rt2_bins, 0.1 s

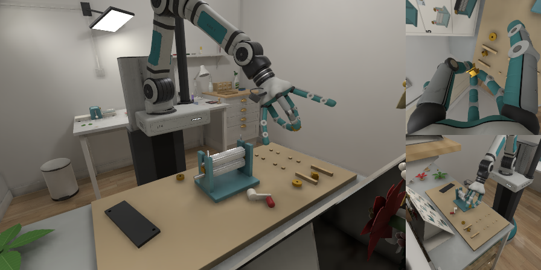R 648 197 189, 58 19 -79, -66 68 -31, 15, tips 0 -17 146, 91 -30 144, 8 13 146, -8 12 146, -100 -32 140. Base. Camera 1000 -302 373, -82 46 -34, 50 86 -6

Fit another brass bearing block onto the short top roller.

0 123 106 132 133 132 112 254 128 128 128 128 128 128 128 128 128 128 128 128 128 128 128 128 128 128
